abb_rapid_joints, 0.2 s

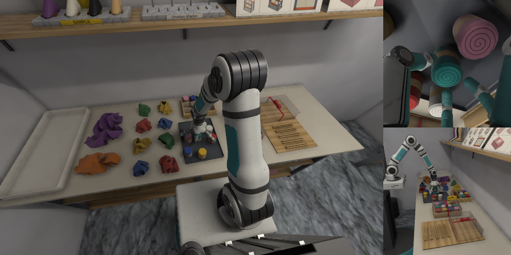R joints -8 31 122 -7 22 35, 515 53 75, 10 -4 -99, 94 -34 10, 56, tips 0 -36 146, 113 -37 129, 21 29 146, -21 29 146, -112 -36 130. Torso joints 737. Base. Camera 15 176 853, 58 -9 -81, -16 -99 0
MoveAbsJ [-8.0,30.7,122.1,-7.4,22.1,34.5], vmax, fine, tool0;
g_MoveTo 55.8;
Set_thumb [0.0,-35.9,146.4];
Set_index [113.2,-36.7,128.9];
Set_middle [20.8,28.9,146.4];
Set_ring [-21.2,29.3,146.1];
Set_little [-112.3,-36.4,129.6];
Set_torso [736.6];
Set_base [0.0,0.0,0.0];

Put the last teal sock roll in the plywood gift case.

MoveAbsJ [-8.0,32.2,121.7,-8.0,20.8,35.6], vmax, fine, tool0;
g_MoveTo 48.3;
Set_thumb [0.0,-31.8,146.4];
Set_index [112.9,-36.2,129.1];
Set_middle [19.2,26.1,145.9];
Set_ring [-19.6,26.8,146.1];
Set_little [-112.6,-36.4,129.3];
Set_base [-0.1,-0.1,0.0];
